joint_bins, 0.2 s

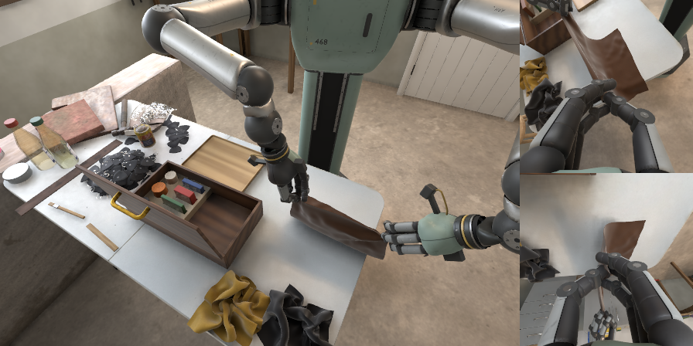R joints 97 33 -101 99 -64 14 -8, 538 -62 159, -2 33 -94, -97 21 10, 0, tips 0 -7 145, 23 -6 144, 0 9 150, -23 -5 144. L joints 102 27 -128 61 -53 64 83, 609 164 161, -30 -57 -76, -66 70 -27, 0, tips 0 5 144, 23 5 144, 0 -11 149, -23 1 145. Torso joints 682. Base. Camera 978 -32 729, -65 -18 -74, -22 97 -4

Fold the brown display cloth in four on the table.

124 123 124 110 129 134 118 0 128 128 128 128 128 128 128 128 128 128 128 128 120 110 116 100 134 145 124 0 128 128 128 128 128 128 128 128 128 128 128 128 128 128 128 128
